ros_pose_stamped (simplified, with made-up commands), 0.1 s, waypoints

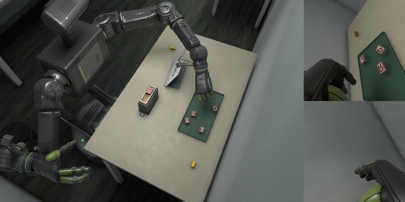R 390 -414 367, 52 82 -24, 85 -49 17, 96, tips 15 -12 123, 21 106 124, 4 106 125, -13 107 122, -28 104 102. L 638 140 95, 39 5 -92, -30 95 -8, 29, tips 15 -17 124, 15 -78 125, 7 -43 74, -10 -40 66, -22 -39 60. Base. Camera 715 -511 1079, -26 45 -85, 89 46 -3
right_pose: {position: {x: 0.3905, y: -0.4135, z: 0.3672}, orientation: {x: -0.653, y: -0.438, z: -0.566, w: 0.247}}
right_gripper: {position: 0.0960}
right_thumb: {thumb_x: 0.0149, thumb_y: -0.0120, thumb_z: 0.1231}
right_index: {index_x: 0.0211, index_y: 0.1056, index_z: 0.1242}
right_middle: {middle_x: 0.0039, middle_y: 0.1063, middle_z: 0.1253}
right_ring: {ring_x: -0.0126, ring_y: 0.1067, ring_z: 0.1216}
right_little: {little_x: -0.0282, little_y: 0.1044, little_z: 0.1022}
left_pose: {position: {x: 0.6383, y: 0.1397, z: 0.0947}, orientation: {x: -0.155, y: 0.967, z: -0.006, w: 0.203}}
left_gripper: {position: 0.0288}
left_thumb: {thumb_x: 0.0149, thumb_y: -0.0165, thumb_z: 0.1244}
left_index: {index_x: 0.0153, index_y: -0.0775, index_z: 0.1255}
left_middle: {middle_x: 0.0066, middle_y: -0.0432, middle_z: 0.0740}
left_ring: {ring_x: -0.0101, ring_y: -0.0401, ring_z: 0.0658}
left_little: {little_x: -0.0217, little_y: -0.0387, little_z: 0.0597}
base: {forward: 0.0000, left: 0.0000, turn_left: 0.000}

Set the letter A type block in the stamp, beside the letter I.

right_pose: {position: {x: 0.3901, y: -0.4139, z: 0.3673}, orientation: {x: -0.652, y: -0.439, z: -0.566, w: 0.246}}
left_pose: {position: {x: 0.6732, y: 0.1484, z: 0.0767}, orientation: {x: -0.246, y: 0.950, z: 0.039, w: 0.187}}
left_thumb: {thumb_x: 0.0147, thumb_y: -0.0165, thumb_z: 0.1245}
left_middle: {middle_x: 0.0066, middle_y: -0.0437, middle_z: 0.0732}
left_ring: {ring_x: -0.0103, ring_y: -0.0401, ring_z: 0.0649}
left_little: {little_x: -0.0215, little_y: -0.0387, little_z: 0.0598}
base: {forward: -0.0003, left: 0.0008, turn_left: -0.001}
